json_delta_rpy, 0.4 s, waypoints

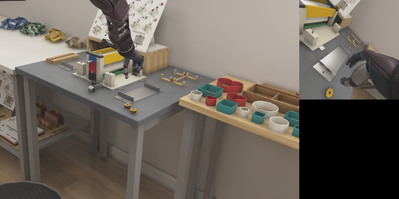R 454 -243 948, 0 0 -100, 96 29 0, 36, tips 13 15 104, 20 63 105, 6 64 105, -8 34 55, -18 32 50. Base. Camera -286 -1295 1415, 57 71 -40, 80 -60 8

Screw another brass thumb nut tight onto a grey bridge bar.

{"arm": {"position": {"x": -36.8, "y": -78.0, "z": -56.2}, "rotation": {"roll": 0.1, "pitch": -0.2, "yaw": 22.9}, "thumb": {"thumb_x": 0.3, "thumb_y": -0.2, "thumb_z": 0.0}, "index": {"index_x": 0.0, "index_y": 0.8, "index_z": -0.1}, "middle": {"middle_x": 0.0, "middle_y": 0.2, "middle_z": 0.0}, "ring": {"ring_x": 0.0, "ring_y": 0.0, "ring_z": -0.4}, "little": {"little_x": 0.2, "little_y": 0.0, "little_z": 0.0}}, "base": {"forward": -0.2, "left": 0.1, "turn_left": 0.0}}
